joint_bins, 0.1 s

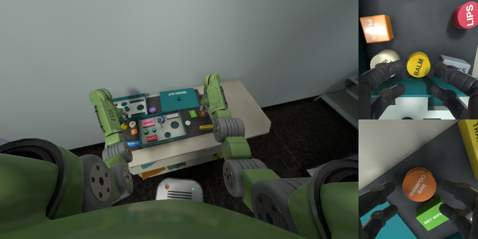R joints -6 26 43 23 144 112 -16, 631 -138 86, 0 0 -100, -97 25 0, 59, tips 18 -38 147, 18 38 146, -18 38 146, -18 -38 146. L joints 29 10 28 72 124 143 21, 483 424 84, 0 0 -100, -27 96 0, 36, tips 19 26 147, 18 -26 147, -18 -26 147, -18 25 146. Torso joints 756. Base. Camera 103 6 788, 52 4 -85, 7 -100 0

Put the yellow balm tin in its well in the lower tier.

128 128 128 128 128 128 128 121 128 128 128 128 128 128 128 128 128 128 128 128 129 127 125 130 133 123 129 72 128 128 128 128 128 128 128 128 128 128 128 128 128 128 128 128
